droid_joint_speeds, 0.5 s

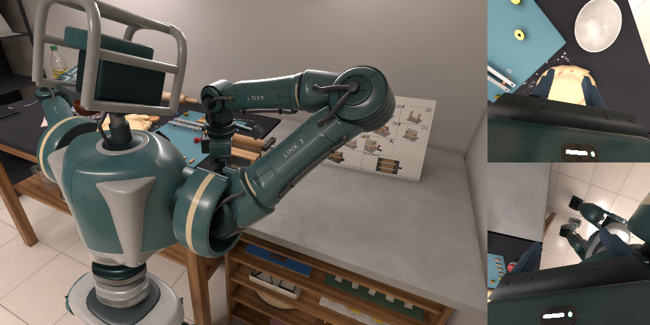R joints 152 40 -104 140 -38 76 -36, 199 -121 1133, 0 -1 -100, -84 -54 1, 110. L joints 109 67 -96 51 -91 103 -155, 460 605 1083, 1 -1 -100, -65 76 -1, 53. Torso joints 405. Base. Camera -325 -495 1573, 73 44 -52, 51 -86 0

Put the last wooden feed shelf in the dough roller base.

[0.00, 0.01, 0.00, 0.00, 0.00, 0.00, 0.00, 0.00, 0.00, 0.00, 0.00, 0.00, 0.00, 0.00, 0.00, 0.52, 0.000, -0.004, 0.008, -0.106]
